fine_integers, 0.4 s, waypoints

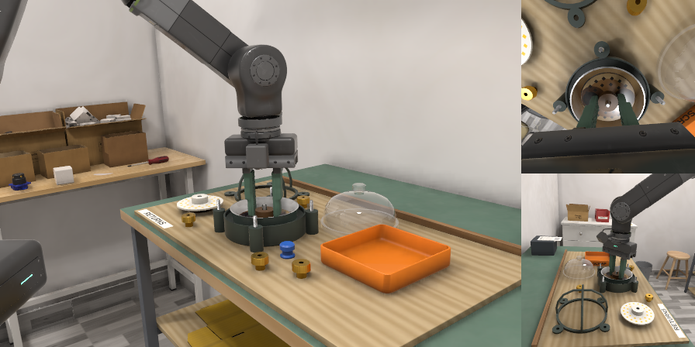R 551 144 51, 0 0 -100, 99 -11 0, 31. Camera 616 -608 298, -9 97 -24, 100 8 -5
55113,14371,5079,23404,20914,12,3091

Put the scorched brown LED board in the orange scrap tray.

56110,14449,9079,23347,20870,-119,2496
